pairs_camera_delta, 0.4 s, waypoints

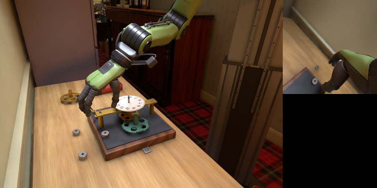R -117 39 558, -16 85 50, -79 19 -58, 70, tips 15 6 125, 23 91 126, 6 91 126, -10 41 66. Base. Camera 430, 1 -90 -44

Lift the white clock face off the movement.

position x=+15 y=-23 z=+18 rotation rx=+10.3 ry=-30.2 rz=+2.0 grip=-34 thumb thumb_x=+0 thumb_y=+18 thumb_z=+0 index index_x=+1 index_y=-19 index_z=+0 middle middle_x=+0 middle_y=-20 middle_z=+0 ring ring_x=+0 ring_y=+0 ring_z=-1 | base forward=+0 left=+0 turn_left=+0.0
